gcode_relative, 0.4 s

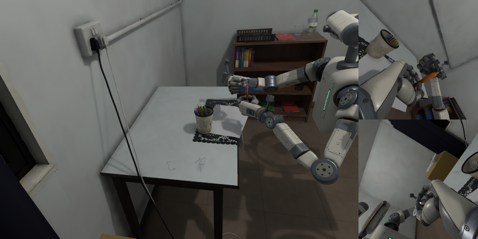R 427 -30 982, -82 53 20, 54 84 1, 0, tips 17 36 106, 20 50 108, 6 45 64, -10 42 57, -22 41 52. L 427 -38 909, 1 -100 7, -100 -1 7, 0, tips 19 -35 107, 19 -54 108, 6 -45 63, -10 -43 56, -22 -42 51. Camera 499 1003 1439, 22 -82 -53, -97 -21 -9

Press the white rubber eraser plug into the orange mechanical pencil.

T1 G91 G1 X0.0 Y0.0 Z-1.6
T2 G91 G1 X0.0 Y0.0 Z0.0 A0.0 B0.0 C0.0 S0.5
